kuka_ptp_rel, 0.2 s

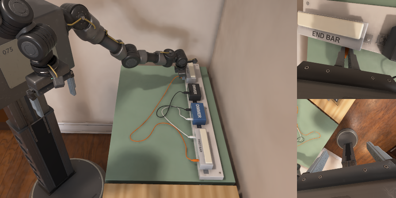R joints 154 6 -126 121 -34 42 -154, 376 -75 549, 0 0 -100, 0 -100 0, 110. L joints 12 35 46 47 0 -64 -17, 310 831 56, -1 38 -93, 59 -74 -31, 11. Torso joints 937. Base. Camera 943 -350 1107, -44 57 -69, 78 63 2

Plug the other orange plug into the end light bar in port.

R: PTP_REL {A1 -0.06, A2 -0.01, A3 -0.07, A4 -0.08, A5 -0.01, A6 0.01, A7 -0.10}
L: PTP_REL {A1 0.09, A2 0.03, A3 -0.13, A4 -0.07, A5 0.06, A6 -0.01, A7 0.02}
L: GRIP(0.0)
